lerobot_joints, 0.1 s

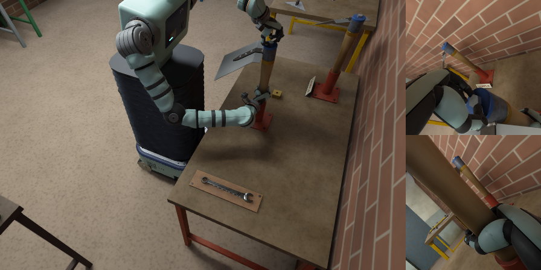R joints 36 15 -24 72 131 -63 16, 496 34 845, -47 88 0, 88 47 0, 0, tips 13 39 102, 18 47 103, 4 38 103. L joints 137 29 -104 86 136 -111 158, 513 0 1078, 0 0 -100, -70 -71 0, 8, tips 15 -24 90, 15 -54 92, 5 -36 63. Torso joints 206. Base. Camera 674 -906 1657, -28 56 -78, 91 42 -3
{"right_j1.pos": 36.1, "right_j2.pos": 15.1, "right_j3.pos": -23.6, "right_j4.pos": 71.7, "right_j5.pos": 131.4, "right_j6.pos": -63.5, "right_j7.pos": 16.3, "right_grip.pos": 0, "right_thumb_x.pos": 13.4, "right_thumb_y.pos": 38.7, "right_thumb_z.pos": 101.6, "right_index_x.pos": 17.7, "right_index_y.pos": 47.4, "right_index_z.pos": 102.5, "right_middle_x.pos": 4.1, "right_middle_y.pos": 37.8, "right_middle_z.pos": 102.7, "left_j1.pos": 137.1, "left_j2.pos": 28.5, "left_j3.pos": -103.7, "left_j4.pos": 85.8, "left_j5.pos": 136.0, "left_j6.pos": -111.0, "left_j7.pos": 157.7, "left_grip.pos": 10, "left_thumb_x.pos": 14.5, "left_thumb_y.pos": -24.5, "left_thumb_z.pos": 90.4, "left_index_x.pos": 14.6, "left_index_y.pos": -53.9, "left_index_z.pos": 91.8, "left_middle_x.pos": 5.2, "left_middle_y.pos": -36.2, "left_middle_z.pos": 62.5, "t1.pos": 206.0, "forward.pos": 0.0, "left.pos": 0.0, "turn_left.pos": 0.0}

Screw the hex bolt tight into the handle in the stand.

{"right_j1.pos": 36.1, "right_j2.pos": 15.3, "right_j3.pos": -23.6, "right_j4.pos": 71.8, "right_j5.pos": 131.3, "right_j6.pos": -63.4, "right_j7.pos": 16.4, "right_grip.pos": 0, "right_thumb_x.pos": 12.1, "right_thumb_y.pos": 47.5, "right_thumb_z.pos": 97.9, "right_index_x.pos": 17.8, "right_index_y.pos": 43.2, "right_index_z.pos": 101.6, "right_middle_x.pos": 3.6, "right_middle_y.pos": 35.1, "right_middle_z.pos": 101.4, "left_j1.pos": 133.3, "left_j2.pos": 33.7, "left_j3.pos": -97.8, "left_j4.pos": 92.4, "left_j5.pos": 125.5, "left_j6.pos": -107.2, "left_j7.pos": 147.5, "left_grip.pos": 7, "left_thumb_x.pos": 14.1, "left_thumb_y.pos": -23.8, "left_thumb_z.pos": 90.2, "left_index_x.pos": 14.9, "left_index_y.pos": -50.7, "left_index_z.pos": 91.8, "left_middle_x.pos": 5.2, "left_middle_y.pos": -36.3, "left_middle_z.pos": 62.7, "t1.pos": 205.6, "forward.pos": 0.0, "left.pos": 0.0, "turn_left.pos": 0.0}
